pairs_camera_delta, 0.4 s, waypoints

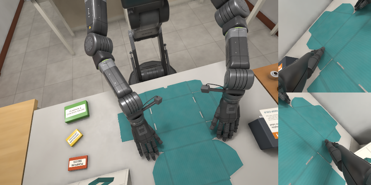R 34 189 650, 6 33 94, 37 87 -32, 28, tips 55 104 74, 27 141 100, 4 154 101, -18 145 97, -39 120 89. L 347 101 642, 12 22 97, -5 -97 23, 29, tips 56 -104 75, 26 -141 100, 4 -154 101, -18 -145 97, -39 -120 89. Base. Camera 1467, -12 -47 -87

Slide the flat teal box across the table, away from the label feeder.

R: position x=-10 y=-35 z=+23 rotation rx=+0.8 ry=-0.3 rz=+0.1 grip=-1 thumb thumb_x=+1 thumb_y=+0 thumb_z=+0 index index_x=+1 index_y=+3 index_z=-5 middle middle_x=+0 middle_y=-1 middle_z=+2 ring ring_x=+0 ring_y=-1 ring_z=+1 little little_x=+0 little_y=+2 little_z=-3 | L: position x=-10 y=-36 z=+22 rotation rx=+0.6 ry=-0.1 rz=+0.0 grip=-1 thumb thumb_x=+0 thumb_y=+0 thumb_z=+0 index index_x=+0 index_y=-2 index_z=-3 middle middle_x=+0 middle_y=+1 middle_z=+2 ring ring_x=+0 ring_y=+0 ring_z=+0 little little_x=+0 little_y=-2 little_z=-3 | base forward=+0 left=+0 turn_left=+0.0
